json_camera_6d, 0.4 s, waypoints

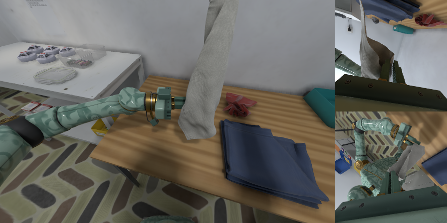R 87 -193 171, -38 87 31, 67 3 74, 3. L 84 -28 371, 100 2 0, 2 -73 69, 10. Base. Head 0 47. Camera 1252, 0 -68 -73
{"right": {"position": [0.087, -0.193, 0.171], "rotation": [-0.638, -0.490, 0.594, 0.669, 0.031, 0.743], "gripper": 0.003}, "left": {"position": [0.084, -0.028, 0.371], "rotation": [-0.019, 0.685, 0.728, 0.015, -0.728, 0.685], "gripper": 0.010}, "base": [0.000, 0.000, 0.000], "head": [0.001, 0.819]}

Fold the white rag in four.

{"right": {"position": [0.087, -0.194, 0.171], "rotation": [-0.638, -0.490, 0.594, 0.668, 0.031, 0.743], "gripper": 0.006}, "left": {"position": [0.084, -0.028, 0.371], "rotation": [-0.019, 0.684, 0.729, 0.015, -0.729, 0.684], "gripper": 0.005}, "base": [0.000, 0.000, 0.000], "head": [0.001, 0.819]}
